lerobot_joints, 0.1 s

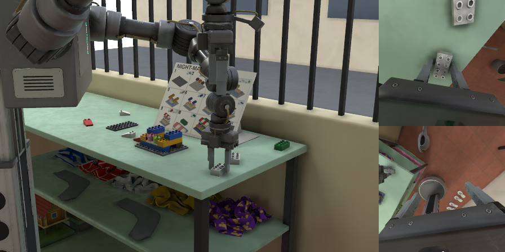R joints 132 40 -116 117 -78 29 163, 459 -292 364, 0 0 -100, 0 -100 0, 110. L joints 83 6 -116 79 -63 -2 40, 528 83 20, 0 0 -100, 83 -56 0, 44. Torso joints 766. Base. Camera 301 -1313 560, 9 96 -27, 100 -9 0
{"right_j1.pos": 131.9, "right_j2.pos": 40.2, "right_j3.pos": -116.0, "right_j4.pos": 117.1, "right_j5.pos": -78.3, "right_j6.pos": 28.8, "right_j7.pos": 162.7, "right_grip.pos": 100, "left_j1.pos": 83.1, "left_j2.pos": 6.4, "left_j3.pos": -115.5, "left_j4.pos": 78.6, "left_j5.pos": -62.8, "left_j6.pos": -1.6, "left_j7.pos": 39.7, "left_grip.pos": 40, "t1.pos": 766.3, "forward.pos": 0.0, "left.pos": 0.0, "turn_left.pos": 0.0}

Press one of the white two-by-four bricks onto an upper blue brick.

{"right_j1.pos": 131.9, "right_j2.pos": 40.2, "right_j3.pos": -116.0, "right_j4.pos": 117.1, "right_j5.pos": -78.3, "right_j6.pos": 28.8, "right_j7.pos": 162.7, "right_grip.pos": 100, "left_j1.pos": 83.1, "left_j2.pos": 6.3, "left_j3.pos": -115.5, "left_j4.pos": 78.6, "left_j5.pos": -62.8, "left_j6.pos": -1.6, "left_j7.pos": 39.6, "left_grip.pos": 4, "t1.pos": 766.3, "forward.pos": -0.1, "left.pos": 0.0, "turn_left.pos": 0.0}
